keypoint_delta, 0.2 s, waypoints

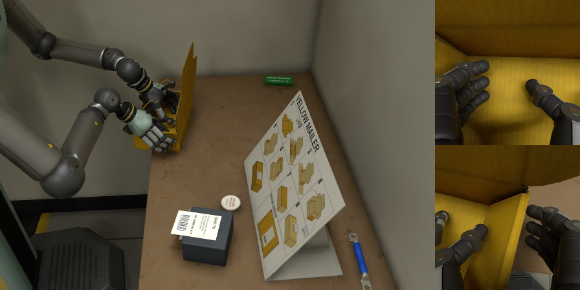R -182 896 1064, 66 74 13, 20 -1 -98, 49, tips 0 -35 145, 23 32 147, 0 32 147, -23 31 147. L -167 915 1209, 56 83 6, -13 16 -98, 47, tips 0 33 145, 23 -32 147, 0 -32 147, -23 -31 146. Base. Camera 942, -1 66 75, 100 2 0

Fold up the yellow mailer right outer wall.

R498500503503504485495503496t500502500i500496500m500496500r500496500 L501513505497500491499502500t500500500i500499500m500500500r500488504 B500500500
